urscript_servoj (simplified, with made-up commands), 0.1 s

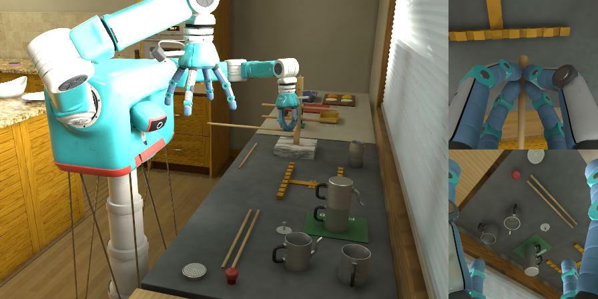R joints 109 80 -74 94 -63 111 133, 409 -348 463, 0 0 -100, 0 100 0, 126, tips 0 -73 123, 72 0 123, 0 72 123, -72 0 123. L joints 68 62 -53 92 -93 91 -4, 521 301 235, 11 -10 -99, 68 -72 14, 8, tips 0 10 123, 11 0 123, 0 -12 123, -11 0 123. Torso joints 542. Base. Camera 702 -1178 664, -26 91 -33, 96 28 0
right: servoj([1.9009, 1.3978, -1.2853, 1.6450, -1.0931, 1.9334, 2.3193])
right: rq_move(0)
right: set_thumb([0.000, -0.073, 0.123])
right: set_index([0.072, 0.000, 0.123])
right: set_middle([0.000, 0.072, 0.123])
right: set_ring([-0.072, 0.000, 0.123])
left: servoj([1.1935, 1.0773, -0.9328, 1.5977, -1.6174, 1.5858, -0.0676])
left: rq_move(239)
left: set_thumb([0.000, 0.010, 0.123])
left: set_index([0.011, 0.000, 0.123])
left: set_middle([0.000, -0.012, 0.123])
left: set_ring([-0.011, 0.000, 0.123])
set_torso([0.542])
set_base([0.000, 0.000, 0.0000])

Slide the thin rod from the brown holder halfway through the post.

left: servoj([1.1926, 1.0901, -0.9226, 1.5858, -1.5886, 1.5908, -0.3074])
left: rq_move(255)
left: set_thumb([0.000, 0.001, 0.118])
left: set_index([-0.003, 0.000, 0.115])
left: set_middle([0.000, 0.000, 0.116])
left: set_ring([0.002, 0.000, 0.115])
set_base([0.000, 0.000, 0.0001])
